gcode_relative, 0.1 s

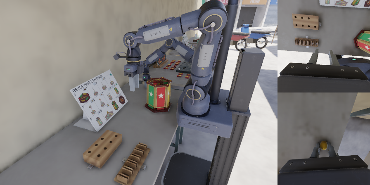R 583 -359 835, -1 0 -100, 25 -97 -1, 24. L 342 348 1147, 0 0 -100, -1 -100 0, 35. Base. Camera 8 988 1460, 40 -81 -43, -90 -43 -2

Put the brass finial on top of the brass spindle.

T1 G91 G1 X-0.9 Y1.7 Z4.9 A0.0 B0.1 C0.5 S0.4
